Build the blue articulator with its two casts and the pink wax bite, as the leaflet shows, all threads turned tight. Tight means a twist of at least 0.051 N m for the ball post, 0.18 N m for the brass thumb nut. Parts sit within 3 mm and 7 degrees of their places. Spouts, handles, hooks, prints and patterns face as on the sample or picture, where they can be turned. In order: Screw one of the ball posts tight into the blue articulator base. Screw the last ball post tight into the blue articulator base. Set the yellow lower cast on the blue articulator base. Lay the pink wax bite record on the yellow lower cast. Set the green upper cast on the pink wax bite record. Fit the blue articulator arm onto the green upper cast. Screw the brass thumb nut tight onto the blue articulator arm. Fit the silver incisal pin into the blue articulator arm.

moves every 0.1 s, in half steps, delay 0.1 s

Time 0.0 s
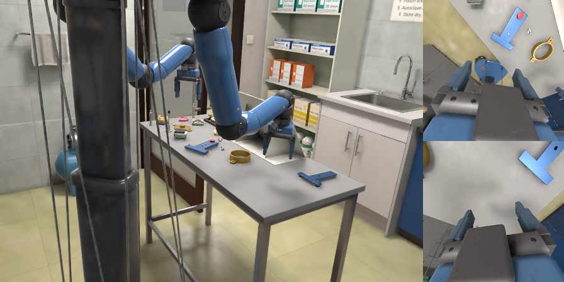C521 R575639584500600500595500467094e521590526 L480600657500600500595500468094e437565594

hold
R500492500
R500480500
R501458502500498500500
R501434504500496500500
R508410512507492494500
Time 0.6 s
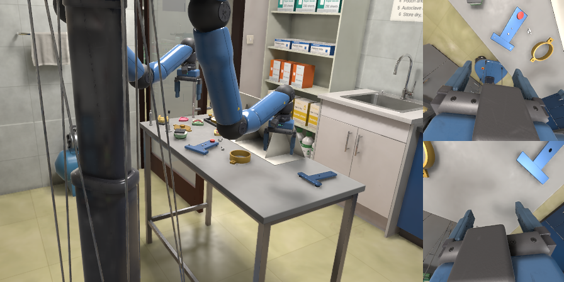C521 R576632584500600500595500468094e522589526 L480600657500600500595500468094e437565594

R515394523516488485500
R522386533521482477500
R529386542522474475500
R536392552518466476500
R540398561512462476500
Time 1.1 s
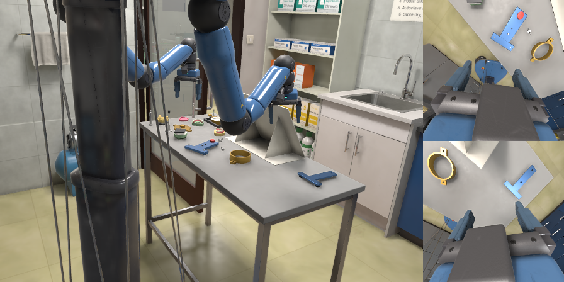C521 R581602593516597518598487485094e525587531 L480600657500600500595500468094e437565594

R545406568506456477500
R548414574498452480500 L500500500
R549416577493450483500
R547418578489448484500
R547420576486448487500
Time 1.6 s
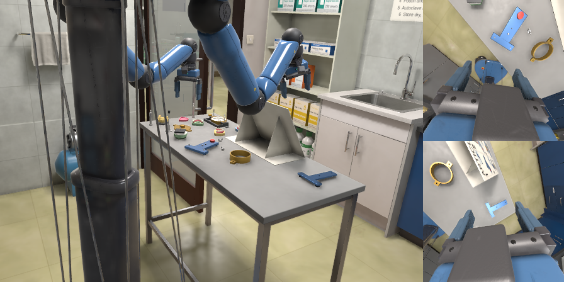C521 R594577613523593527591469529094e539574547 L480600657500600500595500468094e437565594

R546422574481448493500
R540432568479452500500
R532446553476460505500
R523460537474470512500
R512478519477484515500
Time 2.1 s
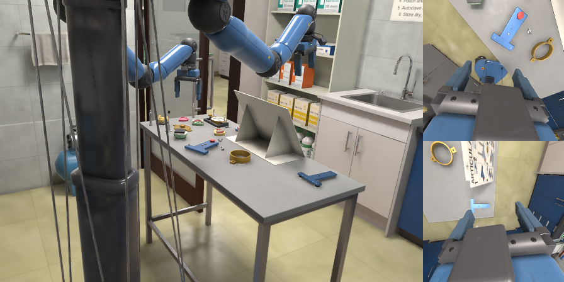C521 R605559631513598516568479570094e552545566 L480600657500600500595500468094e437565594

R504490505480492516500
R501494502480492516500
R500494500486496510500
hold
hold
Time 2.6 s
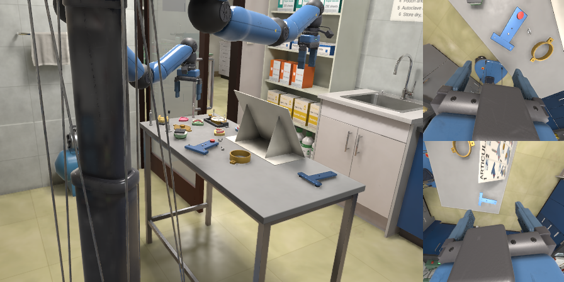C521 R606556633500600500563500577094e558518573 L480600657500600500595500468094e437565594

hold
B501503497
B504509491
B507516484
B510523476
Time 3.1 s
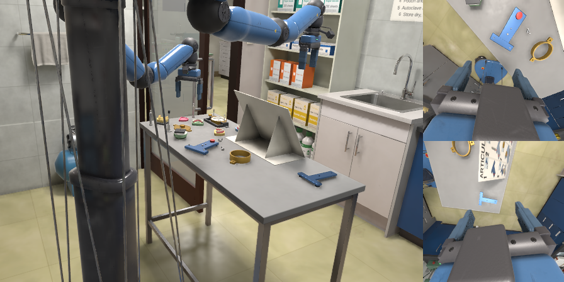C521 R607556631500600500565500576094e557519573 L481600658500600500594500466094e437565595

B512529469
B515536463
B518541458
B521546452
B523550446
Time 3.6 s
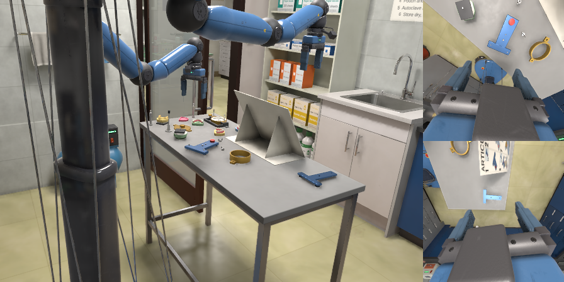C521 R608556622500600500575500566094e551519571 L487600666500600500588500453094e435565609

B525554442
B527557439
B528560437
B529562435
B529563433
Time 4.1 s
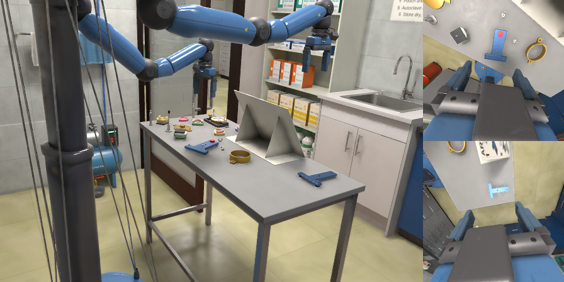C521 R608556606500600500588500547094e541519569 L501600677500600500575500434094e436565633

B530562433
B529562433
R504502499 B529561435
B527558437
B526555440
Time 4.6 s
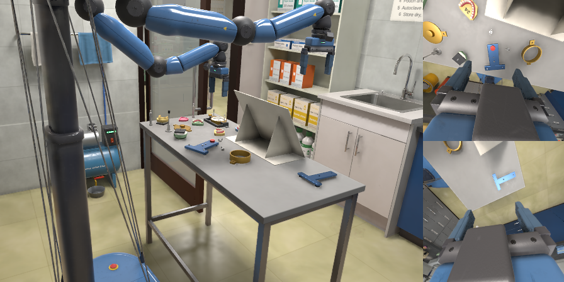C521 R603556589500600500597500523094e529519571 L518600685500600500555500417094e444565659

B524553444
B522549449
B520544454
B517538459
B514533465
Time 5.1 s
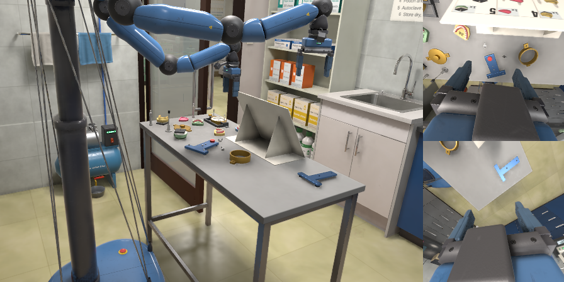C521 R597556577500600500600500503094e521519574 L532600689500600500538500407094e456565678

B511527472
B508520479
B505513486
B502506494
hold
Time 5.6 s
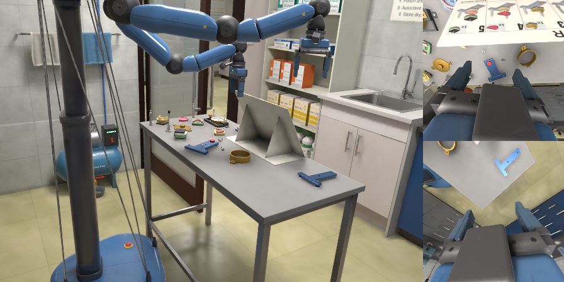C521 R594556572500600500600500494094e516519576 L539600689500600500529500404094e462565686

hold
hold
hold
hold
hold
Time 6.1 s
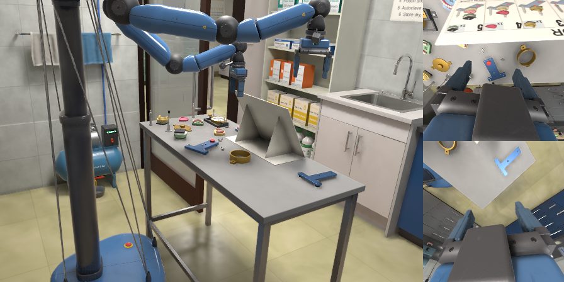C521 R593556571500600500600500494094e516519576 L539600688500600500529500404094e462565686

hold
hold
hold
L489502505501496496460
L475508514499490490460
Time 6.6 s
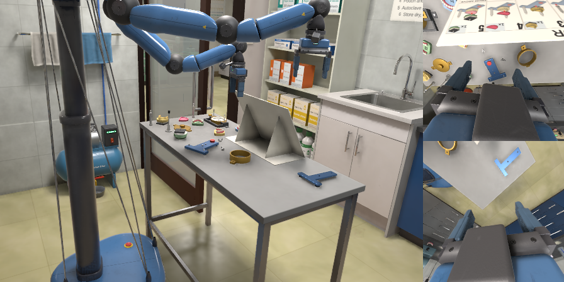C521 R593556572500600500600500494094e516519576 L539600689501600500530500405094e462565686

L454516528500484485460
L434522544499476484500
L414528554500468485500
L401530560499464490460
L393532562498462492463
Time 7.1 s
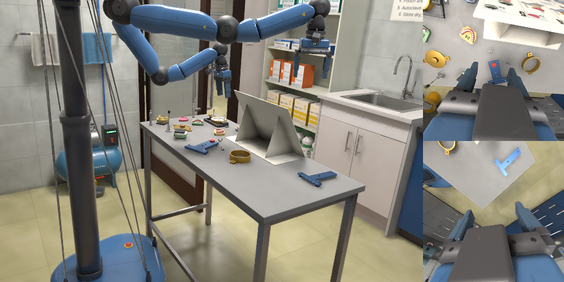C521 R593556572500600500600500494094e516518576 L521606699514599502550494414060e444580689

L393534562499462496500
L393536562498462501500
L393536562497462503500
L393536562497462505500
L391534563498462507500
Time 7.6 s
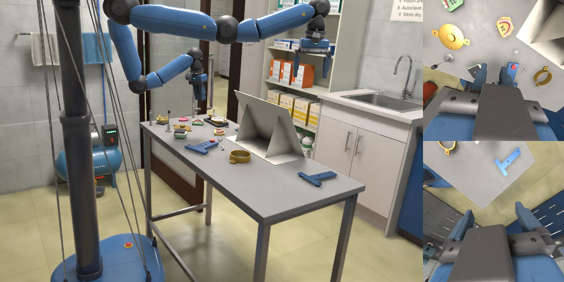C521 R593556572500600500600500494094e516519576 L494614715516599504575491435030e417592691

L389536563496462509500
L390536561495462510500
L390536561495462512500
L390536561495462512500
L390536561493462510500
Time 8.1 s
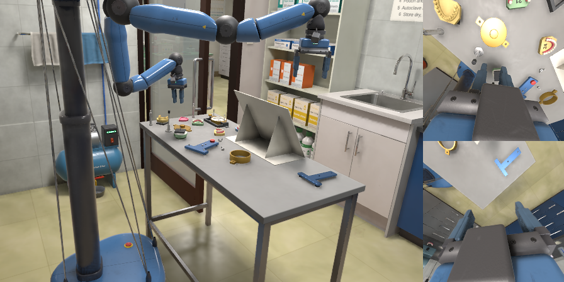C521 R593556572500600500600500494094e516519576 L461625733506600503595496470030e399595687

L391536563492462509500
L391536563496462507500
L395536561499462504500
L408534556501466502500
L422532547502474501500
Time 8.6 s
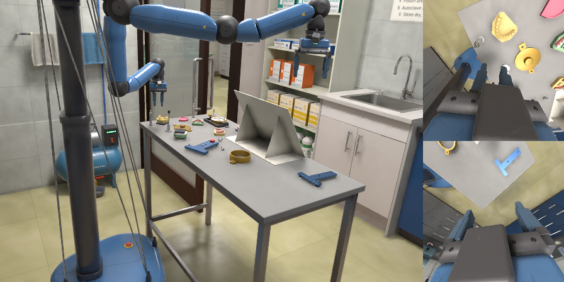C521 R593556572500600500600500494094e516519576 L434634748501600499600499503030e394595682

L449526531502482501500
L473520516501490502500
L490510507
hold
L501500502
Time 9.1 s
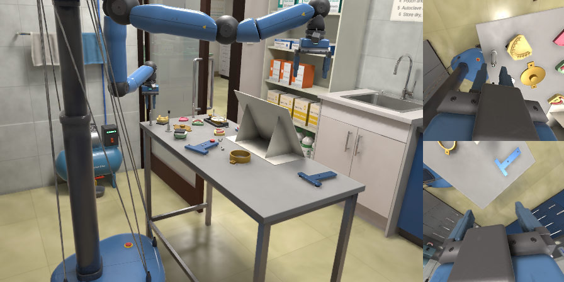C521 R593556572500600500600500494094e516519576 L421640755500600500598500518030e394595682

hold
hold
hold
L499512504
L500528506
L499548504
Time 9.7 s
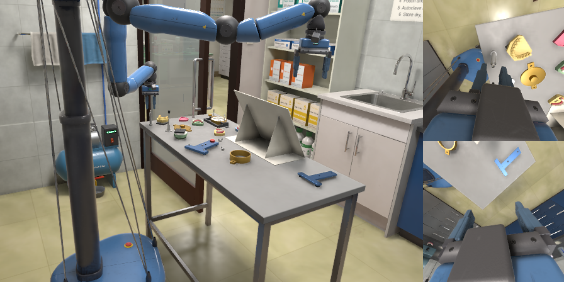C521 R593556572500600500600500494094e516519576 L421641756500600500598500518030e394595682

L498560501
L500552500
L500534500
L500516500
hold
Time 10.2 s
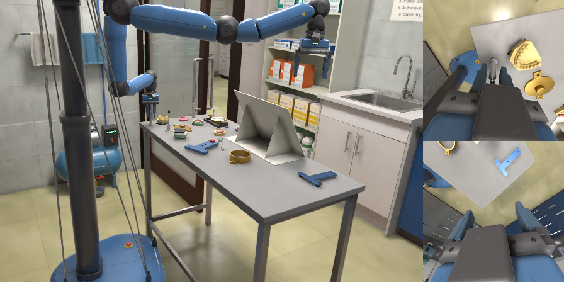C521 R593556572500600500600500494094e516519576 L421654757500600500598500518030e394595682

hold
L500498500500500500470
hold
hold
hold
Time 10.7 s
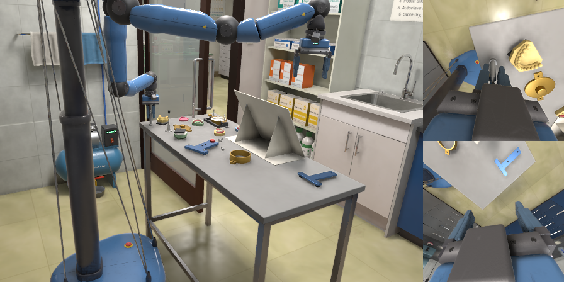C521 R593556572500600500600500494094e516519576 L421655757500600500598500518015e394595682

hold
hold
hold
L498500499
hold
L500500500
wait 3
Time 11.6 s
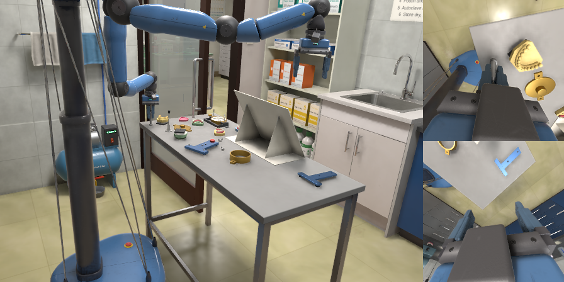C521 R593556572500600500600500494094e516519576 L421655757500600500598500518014e394595682

L500488500
L501472498
L509450487500498500500
L519432474500494500500
L537428448500488500500
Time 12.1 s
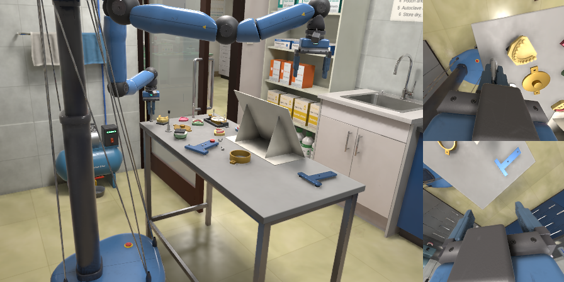C521 R593556572500600500600500494094e516519576 L423646755500600500598500519014e394595681

L556434426500482500500
L566450410498480501500
L570466405498478499500
L572478402499476498500
L573486400498476499500
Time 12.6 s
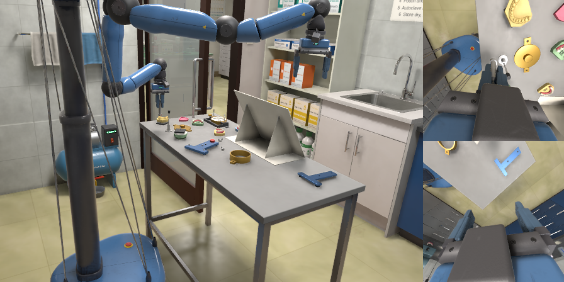C521 R593556572500600500600500494094e516519576 L438632735499600501594500534014e388594676

L573494400498478499500
L576498401498478499500
L576500401499476498500
L577502399499476498500
L577506399498476499500
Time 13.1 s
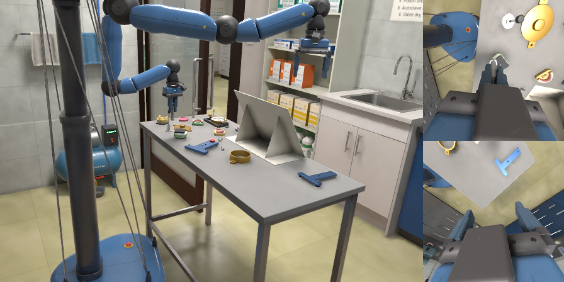C521 R593556572500600500600500494094e516519576 L460631705499600501583500556014e386595681

L577506399498476499500
L575508399498476499500
L575510399498476499500
L575512399499478498500
L575514399499478498500
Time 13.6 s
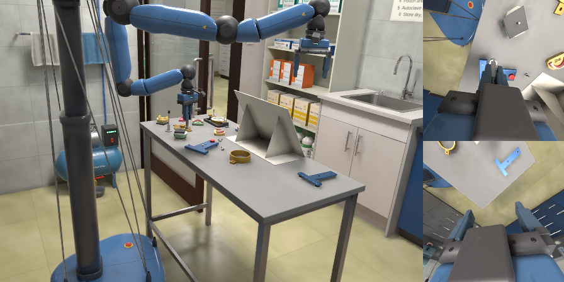C521 R593556572500600500600500494094e516519576 L481633677500600500568500573014e402595684

L575522399498476499500
L572528404498478499500
L560538420500482500500
L545544439500486500500
L527538465498492499500
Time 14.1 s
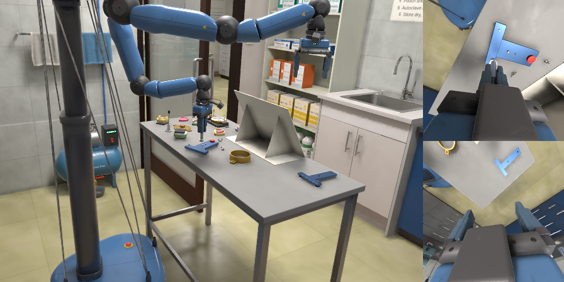C521 R594556572500600500600500494094e516519576 L499641652499600501553500585014e422591676

L511528488498496499500
L502516499499498498500
L500506500
hold
hold
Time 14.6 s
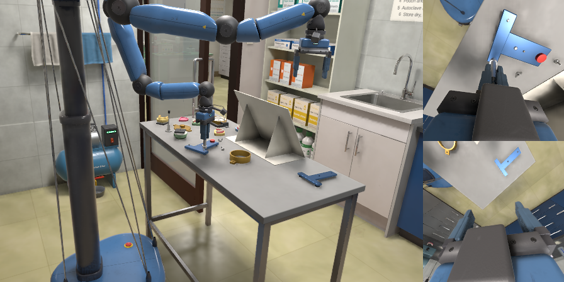C521 R593556572500600500600500494094e516519576 L501646649500600500550500586014e425589674

L498502501
L497504503
L497504503
L498506501
L500506500
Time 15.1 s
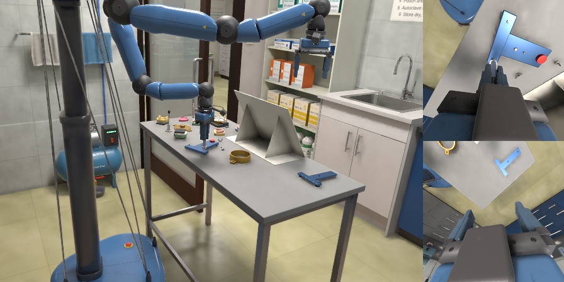C521 R594556572500600500600500494094e516519576 L501647650500600500550500586014e425589674

L500506500
L500510500
L500512500
L500506500
hold
